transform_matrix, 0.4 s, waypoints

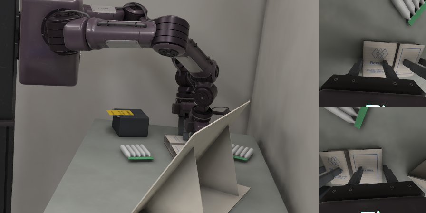R 523 -153 35, 1 18 -98, -4 -98 -18, 60. L 529 -7 38, -1 -18 -98, -6 -98 18, 60. Base. Camera -77 -1720 617, 27 93 -26, 96 -26 10
right matrix: 0.999 -0.044 0.014 0.523 -0.046 -0.983 0.179 -0.153 0.006 -0.179 -0.984 0.035; gripper: 0.060
left matrix: 0.998 -0.055 -0.009 0.529 -0.056 -0.981 -0.184 -0.007 0.001 0.185 -0.983 0.038; gripper: 0.060
base: 0.000 0.000 0.000

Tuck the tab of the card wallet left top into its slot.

right matrix: 0.999 -0.039 0.006 0.519 -0.040 -0.987 0.153 -0.153 0.000 -0.153 -0.988 0.022
left matrix: 0.998 -0.056 -0.007 0.530 -0.056 -0.987 -0.149 -0.008 0.001 0.149 -0.989 0.036
base: 0.000 0.000 -0.001
